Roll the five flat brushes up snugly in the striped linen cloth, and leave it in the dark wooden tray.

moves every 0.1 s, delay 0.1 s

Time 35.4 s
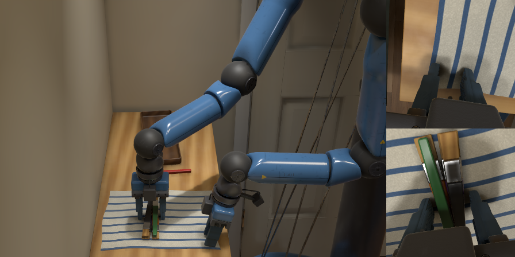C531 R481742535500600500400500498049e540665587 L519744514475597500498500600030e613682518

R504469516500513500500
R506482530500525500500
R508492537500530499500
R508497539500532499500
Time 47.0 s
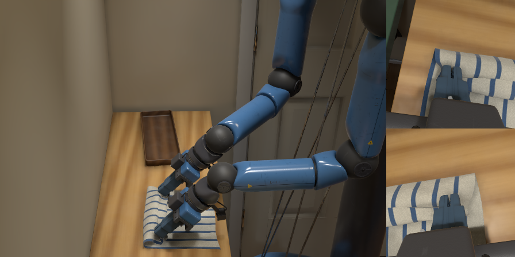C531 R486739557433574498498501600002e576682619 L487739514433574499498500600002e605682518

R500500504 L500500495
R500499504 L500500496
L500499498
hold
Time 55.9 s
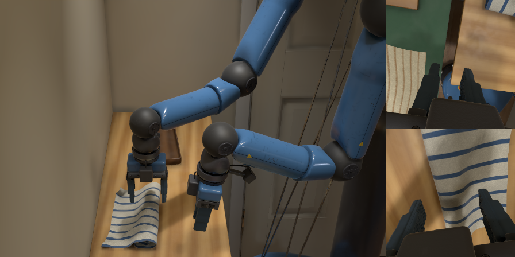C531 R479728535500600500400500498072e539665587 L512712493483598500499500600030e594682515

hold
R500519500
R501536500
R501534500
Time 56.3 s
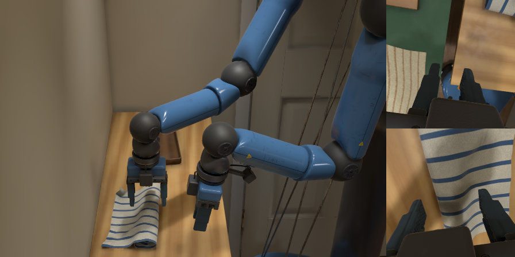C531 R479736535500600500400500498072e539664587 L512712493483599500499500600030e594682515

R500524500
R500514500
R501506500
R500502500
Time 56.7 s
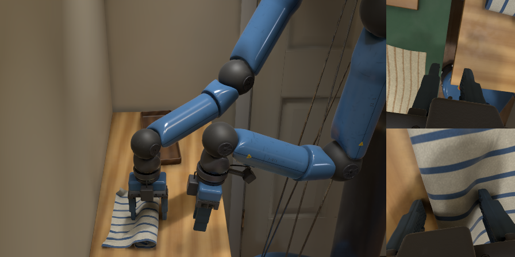C531 R479743535500600500400500498072e537663586 L512712493483599500499500600030e594682515

hold
hold
R501499500500500500493
hold
R500500500
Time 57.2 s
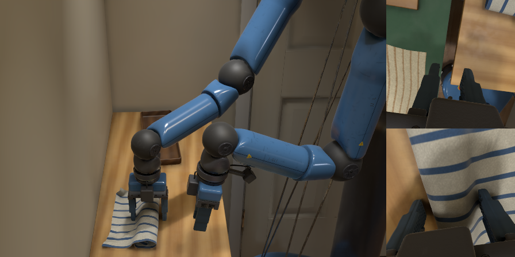C531 R479743535500600500400500498072e537663586 L512712493483599500499500600030e594682515

hold
hold
R500500500500500500493
hold
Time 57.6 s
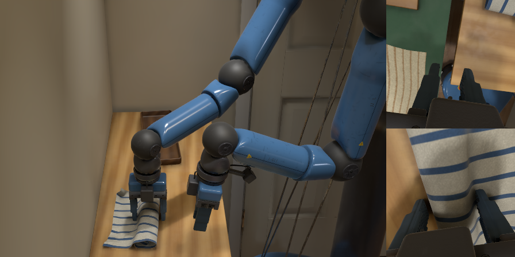C531 R479743535500600500400500498059e537663585 L512712493483599500499500600030e594682515

R501499500500500500493
hold
R500500501500500500493
hold
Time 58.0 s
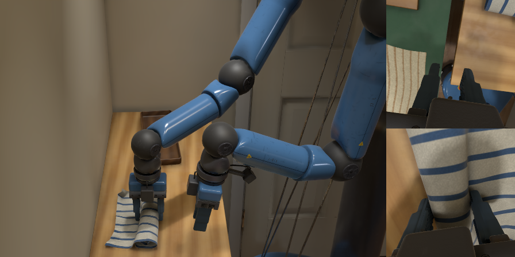C531 R479743535500600500400500498045e537663586 L512712493483599500499500600030e594682515

R500500500500500500493
hold
R500500500500500500493
hold
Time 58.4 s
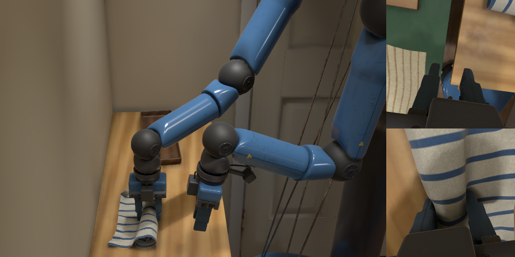C531 R479743535500600500400500498038e537663586 L512712493483599500499500600030e594682515

hold
hold
R501501500500500500493
R501501500500500500504
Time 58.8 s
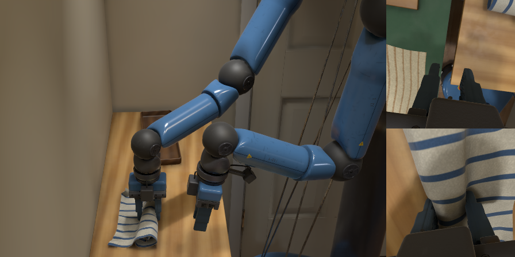C531 R479743535500600500400500498038e537663586 L512712493483599500499500600030e594682515

R500500500
hold
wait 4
R500494500
R500485500
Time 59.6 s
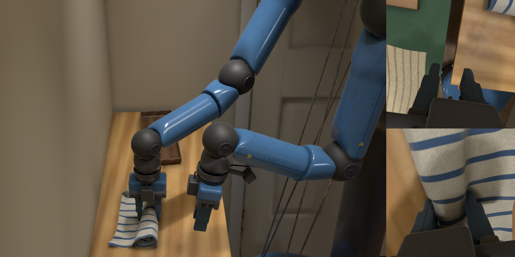C531 R479743535500600500400500498038e538663586 L512712493483599500499500600030e594682515

R500473500
R501463501
R501459504
R502461509
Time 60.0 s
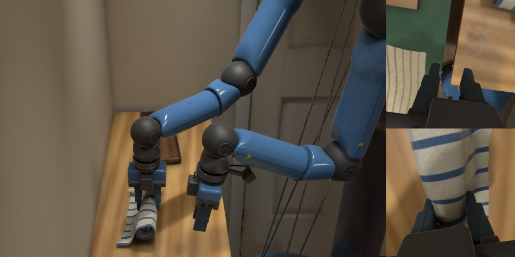C531 R479730536500600500400500498038e540666588 L512712493483599500499500600030e594682515

R506469522500499500500
R510480537
R512491548500499499500
R513499552500498499500
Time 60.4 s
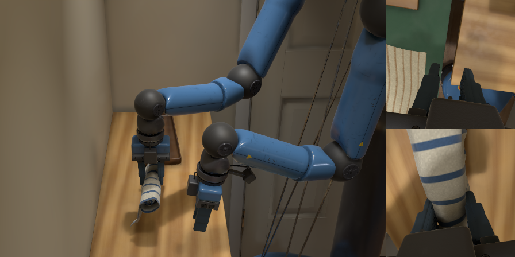C531 R482718547499600499400499497038e547672598 L512712493483599500499500600030e594682514

R513502553501498500500
R513502553501498500500
R513503552
R513503552501499500500
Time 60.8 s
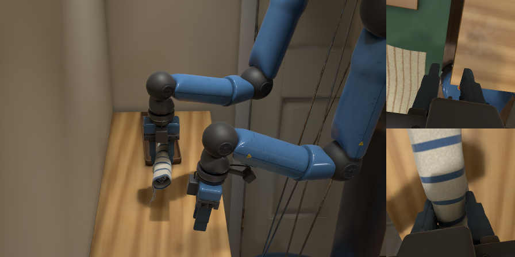C531 R488718571500600499400500494038e558679611 L512712494483599500499500600030e594682515

R513503553501498500500
R513502553500498500500
R513502552500498500500
R513502552
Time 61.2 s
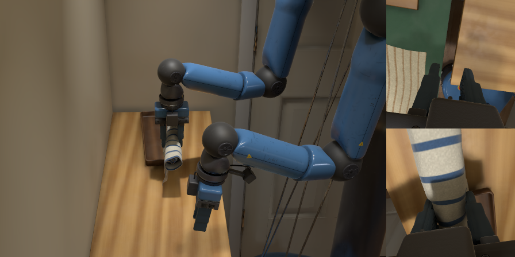C531 R494719594500600499400500491038e569682619 L512712493483599500499500600030e594682515

R513502552501499500500
R513502552501498500500
R512502553501498500500
R512502553501498500500
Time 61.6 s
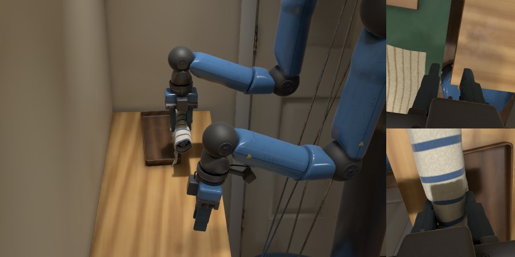C531 R501720617500600499401500489038e579682623 L512712493483599500499500600030e594682515

R512503553
R512502549501499500500
R507501530
R502501510
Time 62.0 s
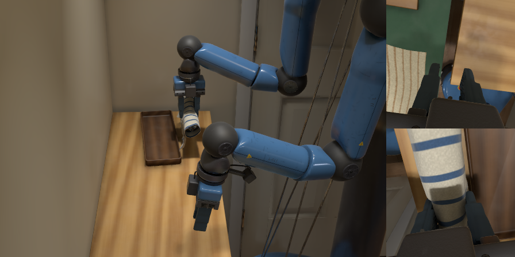C531 R506721638499600499401499487038e582682622 L512712494483599500499500600030e594682515

hold
hold
hold
hold
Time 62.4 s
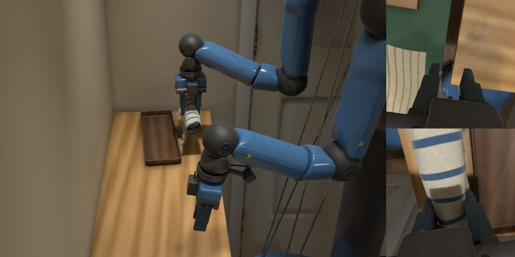C531 R506721639500600500401500487038e582682622 L512712493483599500499500600030e594682515

hold
hold
hold
hold
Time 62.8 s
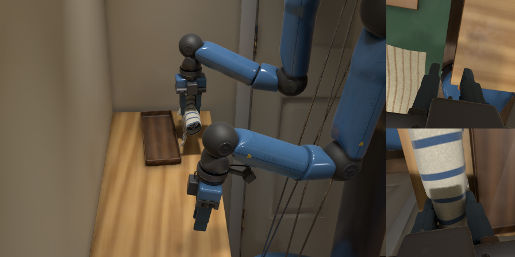C531 R506721639500600500401500487038e582682622 L512712494483599500499500600030e594682515

hold
R499510500
R496520500
R489521498
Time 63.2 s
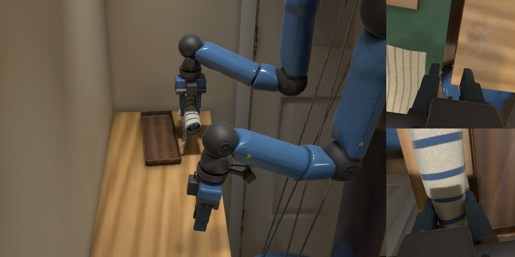C531 R506725639500600500401500487038e582682622 L512712493483599500499500600030e594682515

R483517497
R480513497
R478511497
R478509497
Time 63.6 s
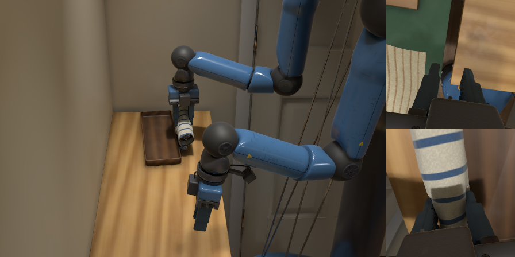C531 R498732638500600500401500487038e575682624 L512712493483599500499500600030e594682515

R478507497
R479505497
R480504497
R484506497
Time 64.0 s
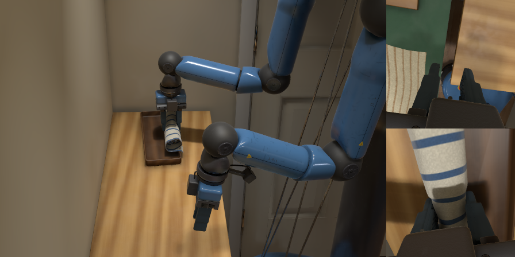C531 R488735637500600500401500487038e566681625 L512712493483599500499500600030e594682515

R489509498
R495511499
R499511500
R500509500
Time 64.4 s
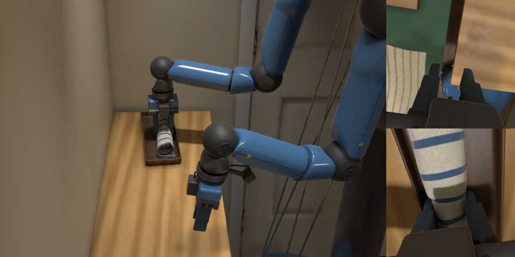C531 R484740636500600500401500487038e563681625 L512712493483599500499500600030e594682515

R500506500500500500515
R499503500
R498502500
hold
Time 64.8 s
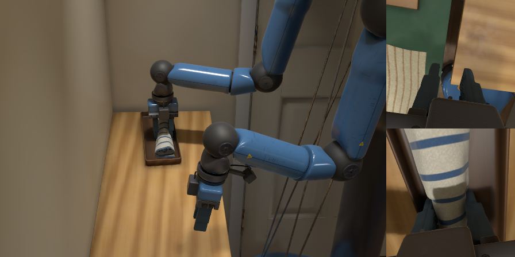C531 R484742636500600500401500487043e563681625 L512712493483598500499500600030e594682515

R499500500
hold
hold
hold
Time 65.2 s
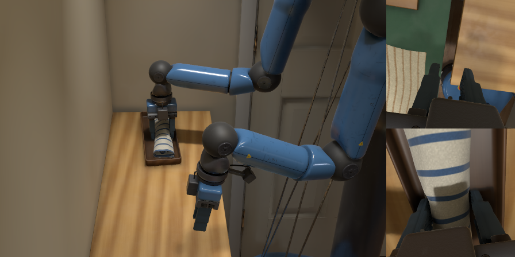C531 R483742636500600500401500487053e562681625 L512712494483599500499500600030e594682515

hold
R500485500
R500471500
R501466500
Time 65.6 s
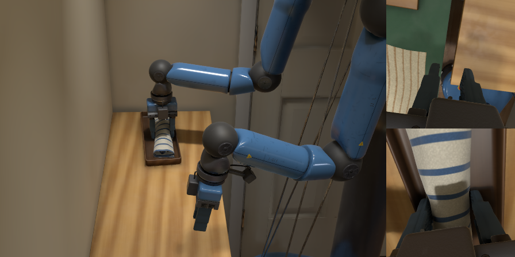C531 R483738636500600500401500487053e562681625 L512712493483599500499500600030e594682515

R505465501
R515465501500500502500
R525467501501500504500
R532467502501500506500
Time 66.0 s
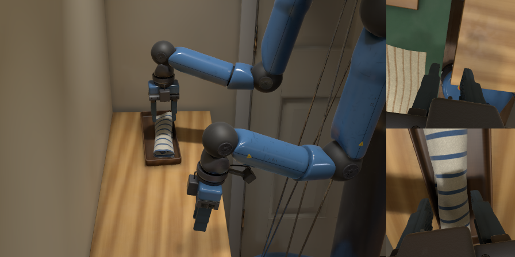C531 R488722636497600500401497487053e568682624 L512712493483599500499500600030e594682515

R533470502501500507500
R521482501
R507494501500500501500
hold
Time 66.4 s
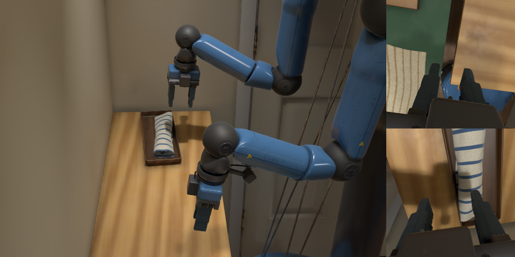C531 R499712637490599501401490487053e578682623 L512712493483598500499500600030e594682515

R498501500
hold
hold
hold
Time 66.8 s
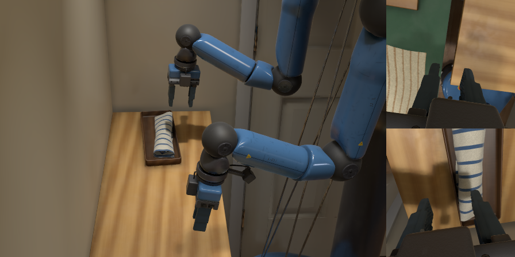C531 R498712637490599501401490487053e578682623 L512712493483599500499500600030e594682515

hold
hold
hold
hold
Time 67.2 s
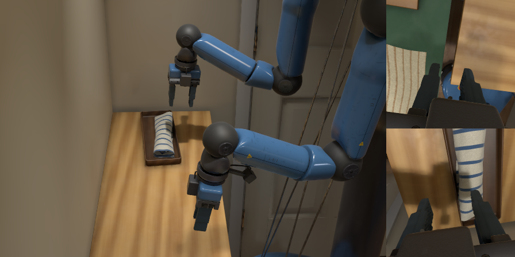C531 R498712637490599501401490487053e578682623 L512712493483599500499500600030e594682515

hold
hold
hold
hold
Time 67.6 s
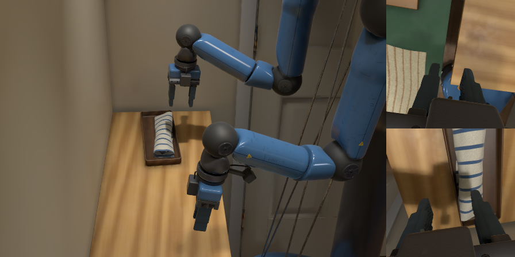C531 R498712637490599501401490487053e578682623 L512712493483599500499500600030e594682515

hold
hold
hold
hold
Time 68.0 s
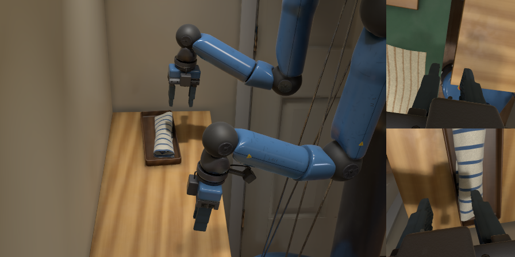C531 R498712637490599501401490487053e578682623 L512712493483599500499500600030e594682515

done
